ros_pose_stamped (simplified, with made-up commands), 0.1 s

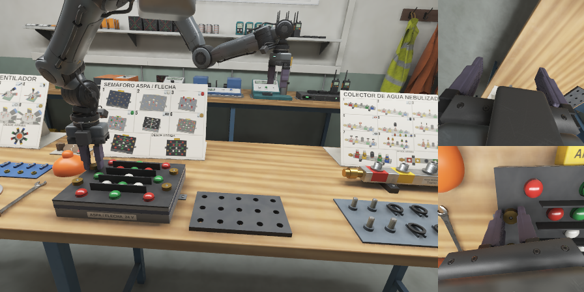R -251 -275 69, 0 0 -100, 98 -18 0, 25. L 461 -51 271, 0 0 -100, 0 -100 0, 94. Base. Camera -104 -979 399, 30 88 -38, 95 -30 4
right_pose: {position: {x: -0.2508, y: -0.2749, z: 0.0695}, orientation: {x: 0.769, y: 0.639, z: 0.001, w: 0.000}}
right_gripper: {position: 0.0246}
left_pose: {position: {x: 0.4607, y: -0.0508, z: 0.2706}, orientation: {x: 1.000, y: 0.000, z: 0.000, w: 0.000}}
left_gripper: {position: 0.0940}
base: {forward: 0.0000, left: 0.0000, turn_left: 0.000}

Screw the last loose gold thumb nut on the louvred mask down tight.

right_pose: {position: {x: -0.2510, y: -0.2739, z: 0.0685}, orientation: {x: 0.767, y: 0.642, z: 0.000, w: 0.000}}
right_gripper: {position: 0.0386}
left_pose: {position: {x: 0.4606, y: -0.0505, z: 0.2706}, orientation: {x: 1.000, y: 0.000, z: 0.000, w: 0.000}}
base: {forward: -0.0002, left: 0.0001, turn_left: 0.000}
